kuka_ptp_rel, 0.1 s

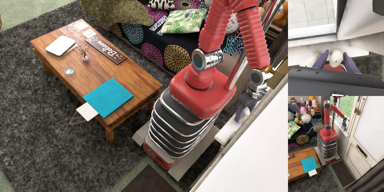R joints -72 -10 140 1 41 -3, 125 324 921, 4 13 -99, 96 -28 0, 62. Camera 955 357 1871, -47 -38 -80, -70 71 7

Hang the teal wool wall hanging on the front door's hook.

PTP_REL {A1 0.04, A2 -1.07, A3 0.09, A4 0.01, A5 0.97, A6 -0.04}
